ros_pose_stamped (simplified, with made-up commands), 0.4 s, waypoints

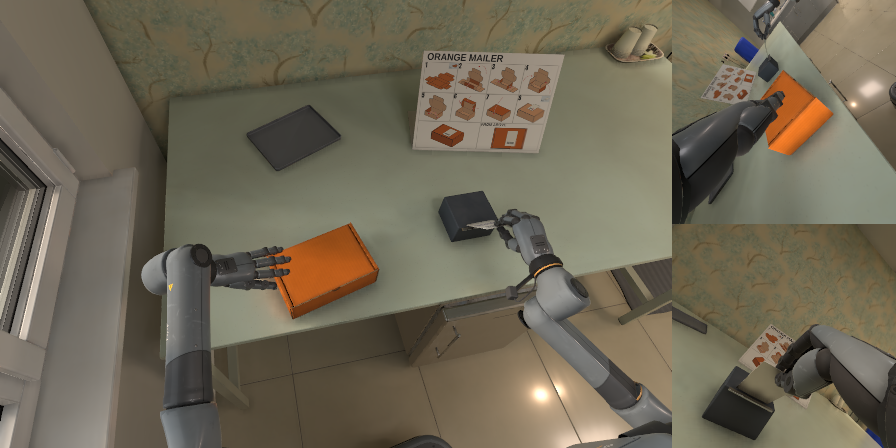R 560 -283 1162, 71 -10 -69, 68 -14 72, 0, tips 17 41 122, 24 52 124, 6 54 124, -13 49 120. L 645 330 1110, 19 -7 -98, -5 100 -8, 27, tips 58 -103 74, 33 -140 100, 6 -153 102, -22 -144 97. Base. Camera 223 277 1938, 51 -20 -84, -34 -94 2
right_pose: {position: {x: 0.5601, y: -0.2833, z: 1.1624}, orientation: {x: 0.709, y: 0.587, z: 0.263, w: 0.289}}
right_gripper: {position: 0.0000}
right_thumb: {thumb_x: 0.0169, thumb_y: 0.0406, thumb_z: 0.1221}
right_index: {index_x: 0.0240, index_y: 0.0524, index_z: 0.1240}
right_middle: {middle_x: 0.0056, middle_y: 0.0542, middle_z: 0.1238}
right_ring: {ring_x: -0.0128, ring_y: 0.0492, ring_z: 0.1197}
left_pose: {position: {x: 0.6452, y: 0.3300, z: 1.1099}, orientation: {x: -0.028, y: 0.994, z: -0.039, w: 0.096}}
left_gripper: {position: 0.0266}
left_thumb: {thumb_x: 0.0582, thumb_y: -0.1033, thumb_z: 0.0739}
left_index: {index_x: 0.0329, index_y: -0.1399, index_z: 0.1002}
left_middle: {middle_x: 0.0056, middle_y: -0.1528, middle_z: 0.1016}
left_ring: {ring_x: -0.0219, ring_y: -0.1444, ring_z: 0.0968}
base: {forward: 0.0000, left: 0.0000, turn_left: 0.000}

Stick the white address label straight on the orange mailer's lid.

right_pose: {position: {x: 0.5593, y: -0.2820, z: 1.1651}, orientation: {x: 0.709, y: 0.587, z: 0.261, w: 0.290}}
right_thumb: {thumb_x: 0.0180, thumb_y: 0.0489, thumb_z: 0.1195}
right_index: {index_x: 0.0231, index_y: 0.0456, index_z: 0.1209}
right_middle: {middle_x: 0.0056, middle_y: 0.0511, middle_z: 0.1223}
right_ring: {ring_x: -0.0132, ring_y: 0.0489, ring_z: 0.1196}
left_pose: {position: {x: 0.6451, y: 0.3299, z: 1.1103}, orientation: {x: -0.028, y: 0.994, z: -0.038, w: 0.097}}
left_gripper: {position: 0.0269}
left_thumb: {thumb_x: 0.0578, thumb_y: -0.1031, thumb_z: 0.0739}
left_index: {index_x: 0.0332, index_y: -0.1418, index_z: 0.0975}
left_middle: {middle_x: 0.0056, middle_y: -0.1526, middle_z: 0.1015}
base: {forward: -0.0001, left: 0.0000, turn_left: 0.000}
